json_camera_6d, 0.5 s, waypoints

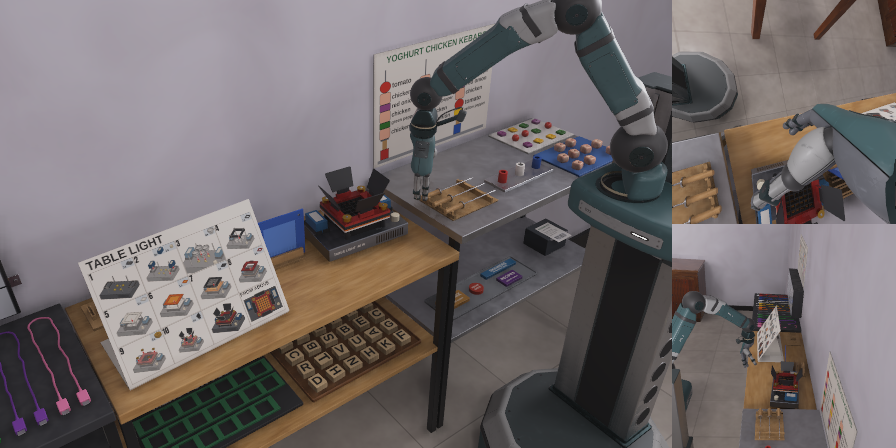R 233 -123 1590, 18 35 92, -26 92 -30, 96, tips 15 -12 123, 24 106 124, 6 106 125. Base. Camera 1033, -3 -84 -54
{"arm": {"position": [0.233, -0.123, 1.590], "rotation": [0.947, 0.187, -0.261, -0.264, 0.916, -0.301], "gripper": 0.096, "thumb": [0.015, -0.012, 0.123], "index": [0.024, 0.106, 0.124], "middle": [0.006, 0.106, 0.125]}, "base": [0.000, 0.000, 0.000]}

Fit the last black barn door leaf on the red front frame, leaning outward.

{"arm": {"position": [0.254, -0.124, 1.580], "rotation": [0.897, 0.275, -0.345, -0.376, 0.886, -0.271], "gripper": 0.096, "thumb": [0.015, -0.012, 0.123], "index": [0.024, 0.106, 0.125], "middle": [0.006, 0.106, 0.126]}, "base": [0.000, 0.000, 0.000]}
